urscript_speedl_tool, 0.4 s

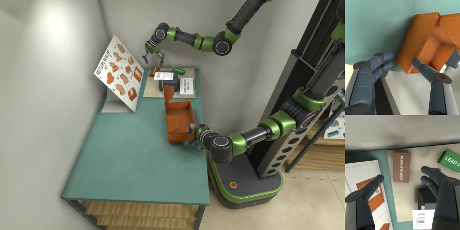R -134 688 1140, 1 98 19, 100 0 -4, 79, tips 0 -49 145, 12 47 147, -12 47 147. L 82 723 537, -21 84 49, -38 -53 75, 40, tips 0 30 145, 12 -28 147, -12 -28 147. Base. Camera 1646, -1 73 69, 100 2 0

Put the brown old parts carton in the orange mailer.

speedl(in_tool([-0.008, -0.008, 0.098, 0.00, 0.00, 0.00]), a=5) # right
rq_move(99) # right
set_thumb([0.000, 0.013, 0.000]) # right
set_index([0.000, -0.010, 0.000]) # right
set_middle([0.000, -0.013, 0.000]) # right
speedl(in_tool([0.000, 0.000, 0.000, 0.00, 0.00, 0.00]), a=5) # left
rq_move(204) # left
set_thumb([0.000, 0.000, 0.000]) # left
set_index([0.000, 0.000, 0.000]) # left
set_middle([0.000, 0.000, 0.000]) # left
set_base([0.000, 0.000, 0.000])
